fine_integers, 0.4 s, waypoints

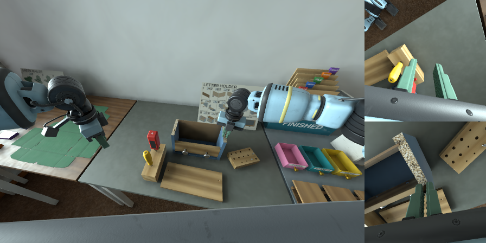R 496 -240 952, 0 0 -100, -44 -90 0, 6. L 411 277 1049, 0 0 -100, 82 58 0, 30. Base. Head -3 45. Camera 122 -4 1424, 71 -4 -70, -5 -100 0
49630,-23974,95160,-30611,7019,-36,623,41067,27689,104884,-14421,-27883,-26,3049,0,0,0,-520,7782

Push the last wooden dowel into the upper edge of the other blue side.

49652,-23990,95041,-30604,7013,-44,2161,41166,27679,104831,-14417,-27872,-20,3049,6,6,1,-516,7782
